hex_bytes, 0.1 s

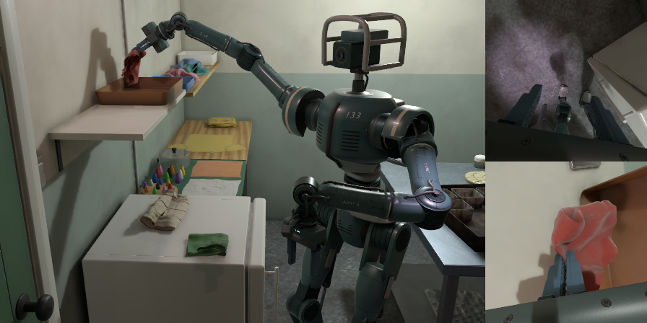R -415 178 1890, -84 54 8, 53 84 -5, 4. L 156 650 1088, 0 100 0, -65 0 76, 67. Base. Camera 773, 0 32 95, 100 0 0

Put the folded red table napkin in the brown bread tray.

7FC81F88F8228057FAF28800800800800800800642800800800
